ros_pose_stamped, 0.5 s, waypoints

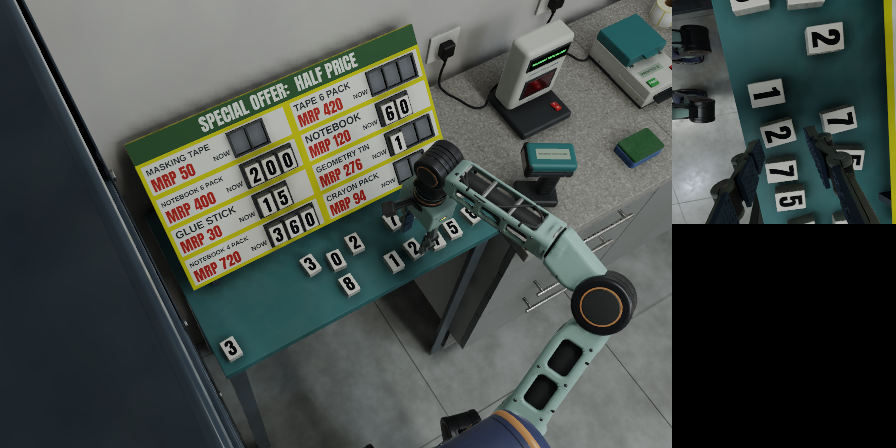R 493 -73 64, 4 1 -100, 96 28 4, 50. Base. Camera -84 331 1334, 45 -17 -87, -33 -94 2
pose: {position: {x: 0.4927, y: -0.0725, z: 0.0643}, orientation: {x: 0.602, y: 0.798, z: 0.015, w: 0.014}}
gripper: {position: 0.0499}
base: {forward: 0.0000, left: 0.0000, turn_left: 0.000}

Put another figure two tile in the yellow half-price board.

pose: {position: {x: 0.4879, y: -0.0712, z: 0.0318}, orientation: {x: 0.599, y: 0.801, z: 0.001, w: 0.001}}
base: {forward: 0.0000, left: -0.0002, turn_left: 0.000}
